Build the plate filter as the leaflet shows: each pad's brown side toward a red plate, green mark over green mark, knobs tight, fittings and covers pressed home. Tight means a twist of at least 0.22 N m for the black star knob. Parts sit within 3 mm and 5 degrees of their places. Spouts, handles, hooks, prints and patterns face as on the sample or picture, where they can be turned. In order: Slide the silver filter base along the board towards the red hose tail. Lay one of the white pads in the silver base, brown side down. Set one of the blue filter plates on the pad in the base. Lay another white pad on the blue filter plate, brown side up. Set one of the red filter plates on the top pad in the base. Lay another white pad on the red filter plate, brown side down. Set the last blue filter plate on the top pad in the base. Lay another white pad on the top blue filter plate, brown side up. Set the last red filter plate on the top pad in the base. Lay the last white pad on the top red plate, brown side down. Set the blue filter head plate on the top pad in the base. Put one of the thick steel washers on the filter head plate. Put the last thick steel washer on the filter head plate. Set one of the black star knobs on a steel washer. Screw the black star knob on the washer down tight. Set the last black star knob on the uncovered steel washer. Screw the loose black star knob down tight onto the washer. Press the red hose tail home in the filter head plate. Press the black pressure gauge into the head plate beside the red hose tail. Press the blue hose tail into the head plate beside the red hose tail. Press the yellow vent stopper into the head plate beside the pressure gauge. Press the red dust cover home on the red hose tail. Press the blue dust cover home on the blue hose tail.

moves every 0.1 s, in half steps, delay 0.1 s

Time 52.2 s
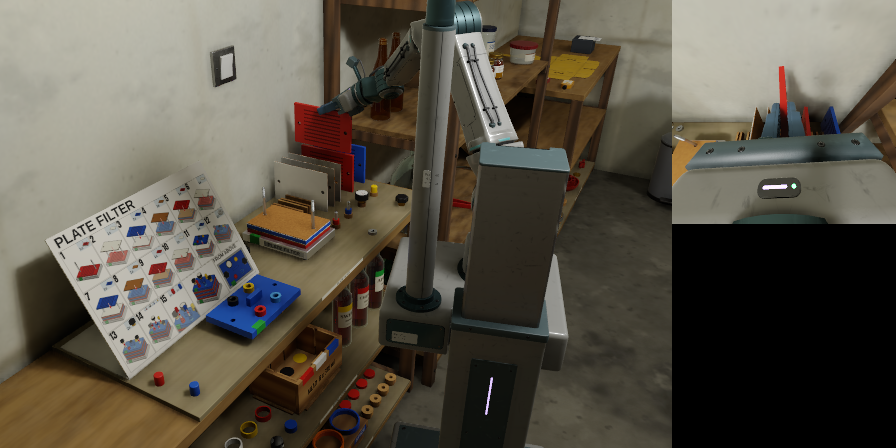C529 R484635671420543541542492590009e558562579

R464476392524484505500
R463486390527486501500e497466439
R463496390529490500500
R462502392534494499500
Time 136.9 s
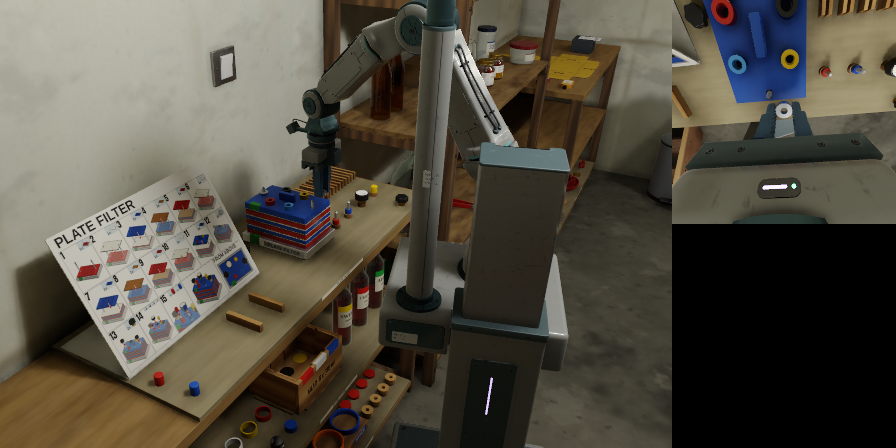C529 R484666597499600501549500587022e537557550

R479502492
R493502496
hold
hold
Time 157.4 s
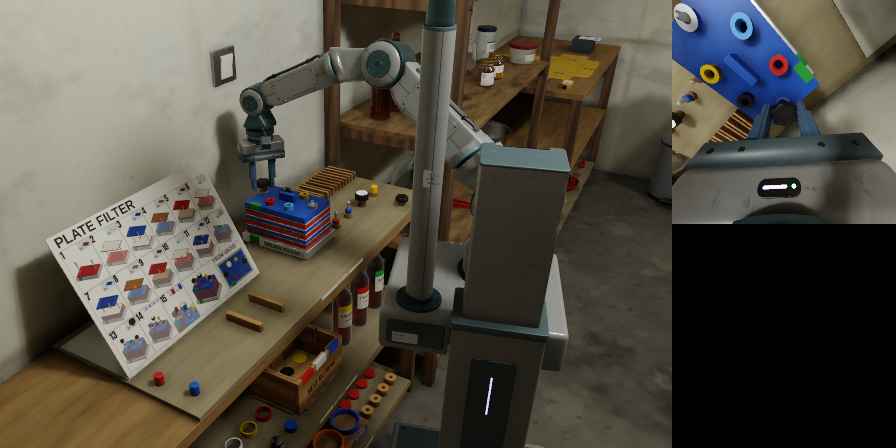C529 R449669615499600500402499479035e523582578

R500500500500614500500
R500500500500614500500
R500500500498614499500e481496472
R502498501498616499500
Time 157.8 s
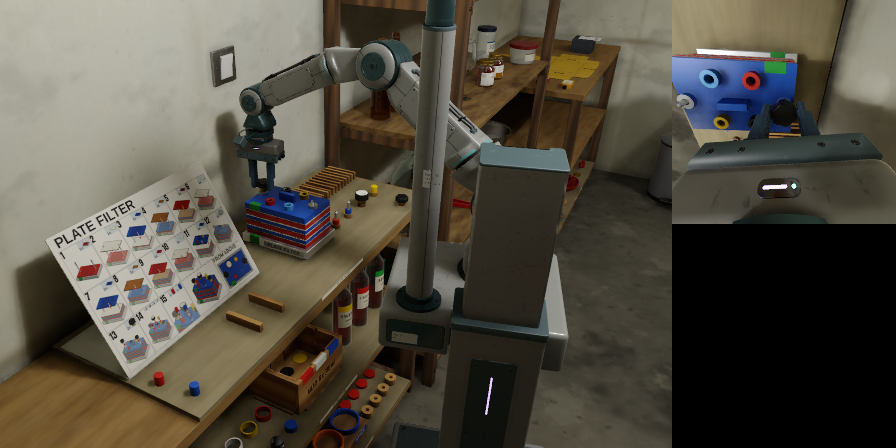C529 R448669615499600500411499546035e521581574

R502498501500616500500
R504498501498616499500
R504498501498616499500
R504498501499616498500
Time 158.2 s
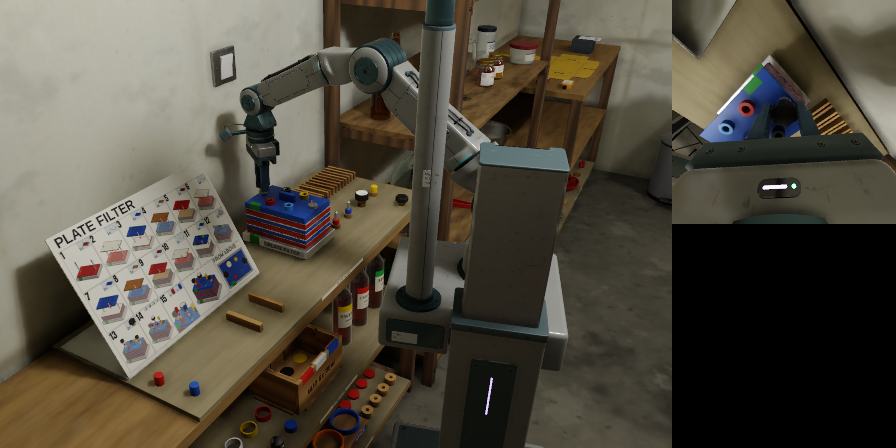C529 R448670615498600500480500598035e517580568

R504498499499616498500
R504498499498616499500
R504498499498616499500e480506474
R504498499498616499500
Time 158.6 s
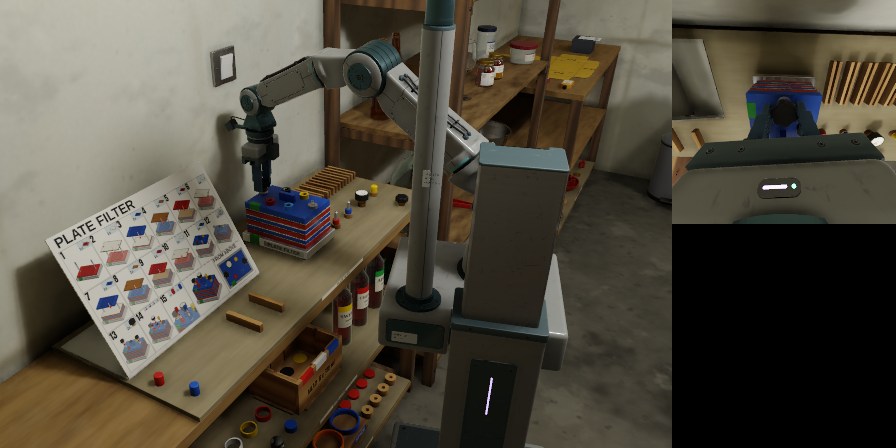C529 R448670615498600501556500583035e514581563

R502498499498614499500
R502496499498614501500
R502496499498616501500
R502496499498616501500
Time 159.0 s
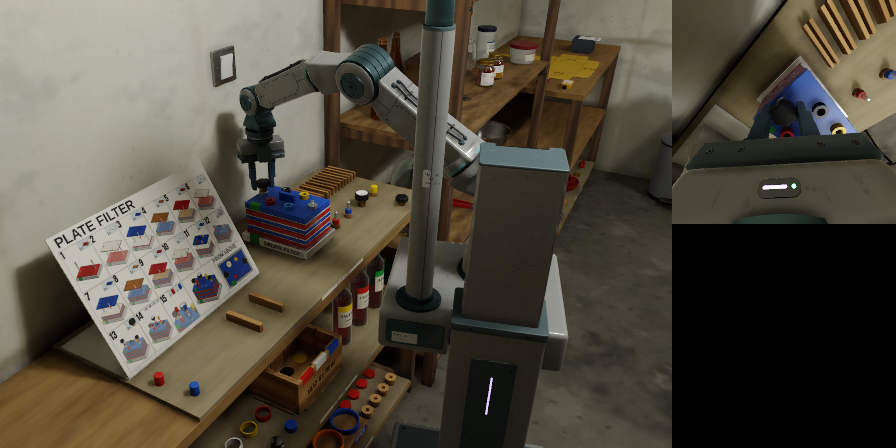C529 R448670615499600500598501518035e510583559

R502496499498616501500
R501496498499614502500e482510474
R501496498499616502500
R501496498500616500500
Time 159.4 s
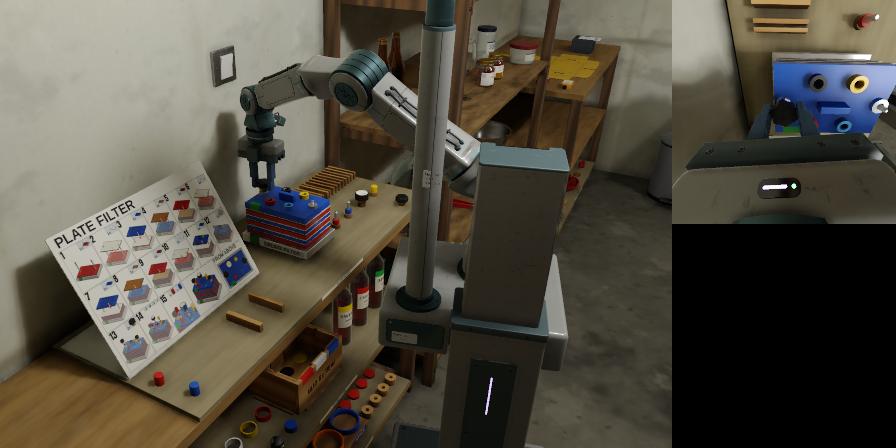C529 R449670615499600499582500443035e507585554

R501496498500616500500
R500494500500612500500
R498494499500596500500
R498494499502576501500
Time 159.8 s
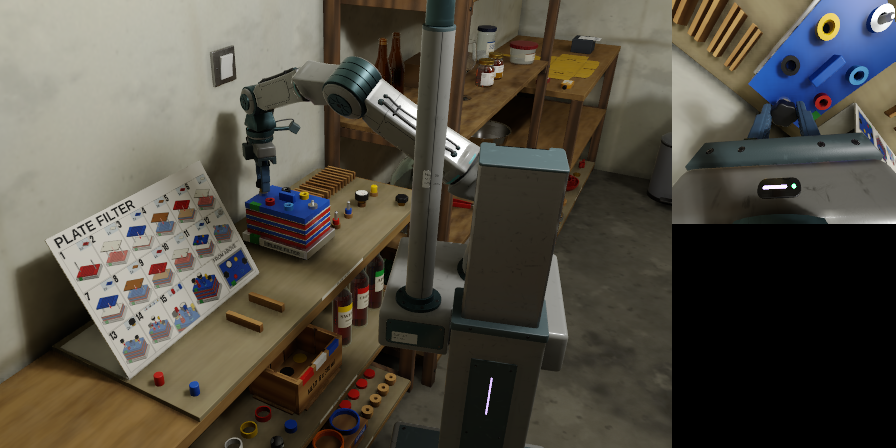C529 R449670615499600499521499402035e504587551

R498494499502544501500
hold
hold
hold
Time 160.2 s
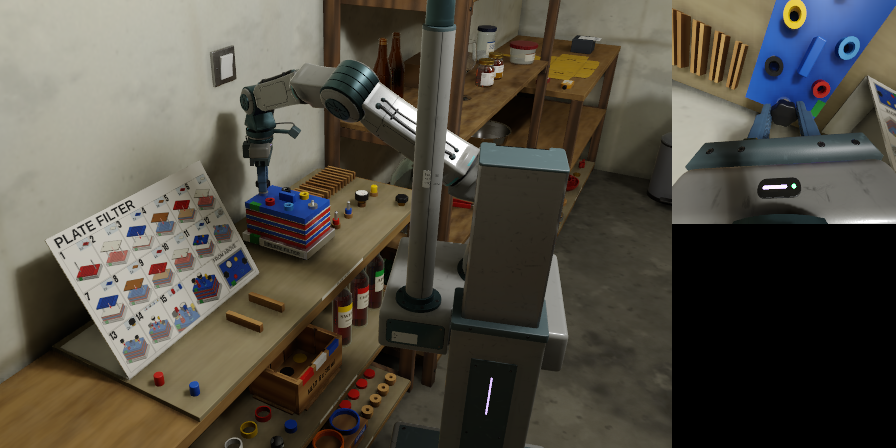C529 R449670615499600500501500400035e503588550

R498494501499474502511e502498501
R498494501499444502500
R500496500502414501500
R502502501502396501500
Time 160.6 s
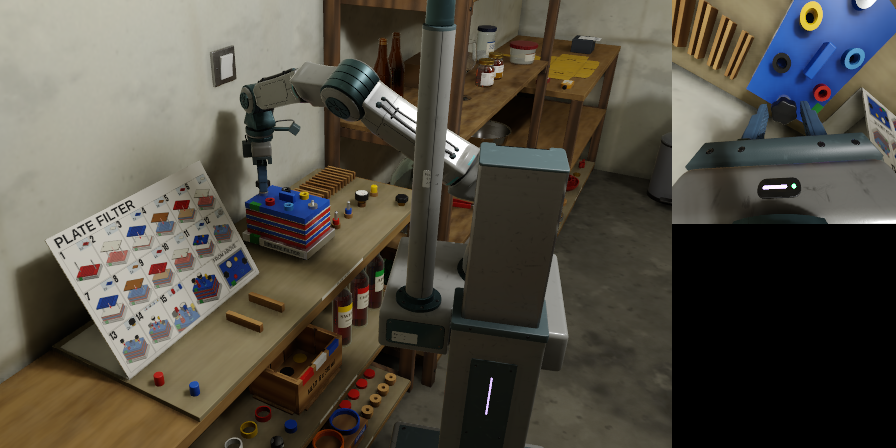C529 R448669615498600500533500406046e504587551

R504502501500386500500
R502500501500384500500
R502500501500384500500
R501500498500384500500e514492516
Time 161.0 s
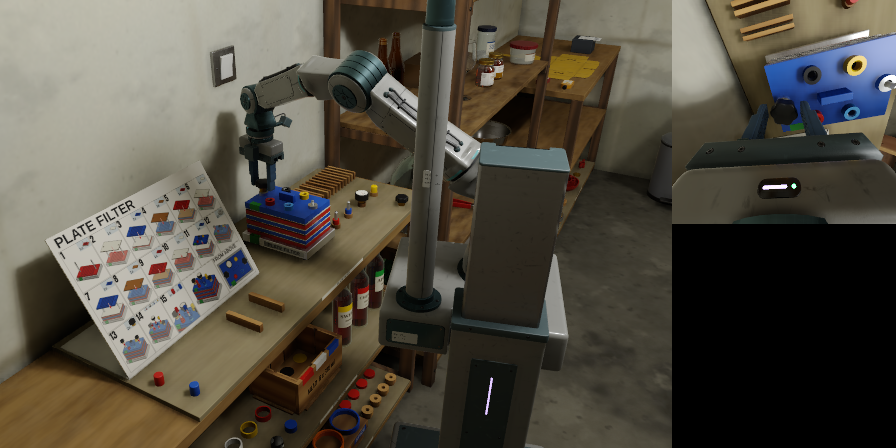C529 R449670615499600499590501457046e508584556

R500500500500384500500
R500500500502386501500
R500500500502386501500
R502500501500384500500
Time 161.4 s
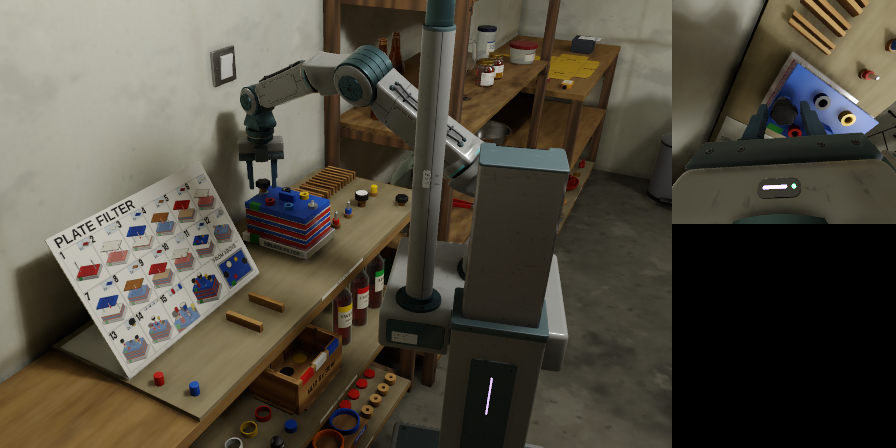C529 R449670615499600500594501534046e511582559

R500500500500384500500
R500498500500384500500
R501498498500384500500e513496518
R501500498500384500500
